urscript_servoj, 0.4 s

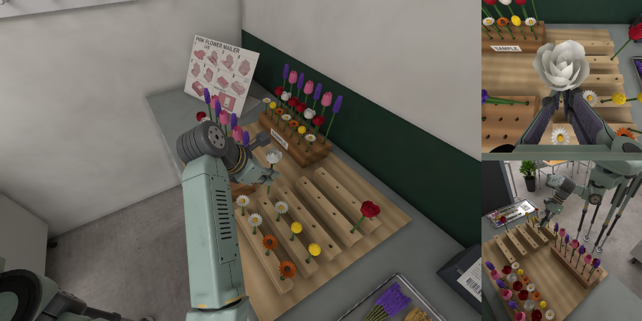R joints 49 101 -60 112 -105 96 61, 775 55 198, 65 0 -76, 1 -100 0, 5. Torso joints 590. Base. Camera 549 -226 645, 31 60 -74, 88 -47 -2
servoj([0.8526, 1.7595, -1.0418, 1.9597, -1.8311, 1.6708, 1.0630])
rq_move(245)
set_torso([0.590])
set_base([0.000, 0.000, 0.0000])

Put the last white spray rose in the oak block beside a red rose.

servoj([0.7079, 1.8523, -1.0821, 2.0622, -1.7835, 1.7221, 1.3313])
rq_move(244)
set_torso([0.591])
set_base([0.000, 0.000, 0.0001])
